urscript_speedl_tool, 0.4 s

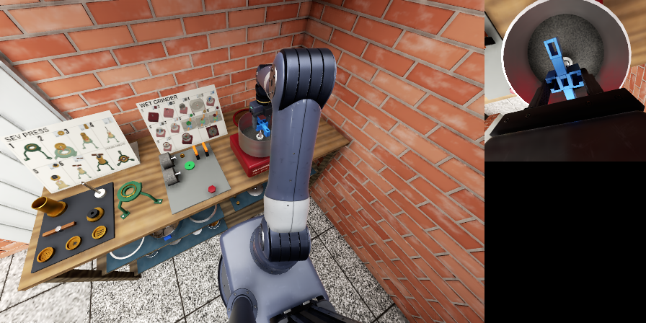R 89 515 586, 0 100 -1, 90 0 44, 59. Base. Camera 758, 0 81 58, 100 0 0

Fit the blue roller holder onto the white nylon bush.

speedl(in_tool([0.004, 0.003, 0.089, 0.00, 0.00, 0.00]), a=5)
rq_move(140)
set_base([0.000, 0.000, 0.000])
